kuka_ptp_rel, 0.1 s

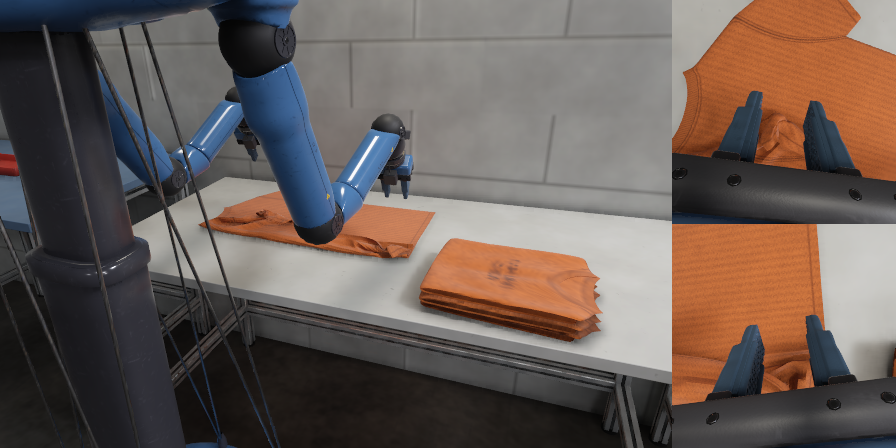R joints 11 15 104 7 -90 167, 609 -290 157, 50 3 -87, 6 -100 0, 40. L joints -8 26 95 -8 -91 -165, 675 161 206, 52 7 -85, 15 -99 1, 39. Torso joints 706. Base. Camera -589 -615 599, 85 36 -40, 38 -93 -3

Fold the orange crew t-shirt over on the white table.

R: PTP_REL {A1 -0.02, A2 -0.05, A3 0.17, A4 -0.01, A5 -0.13, A6 0.03}
L: PTP_REL {A1 0.03, A2 -0.06, A3 0.16, A4 0.01, A5 -0.10, A6 -0.03}
SET_torso({t1 -10.0})
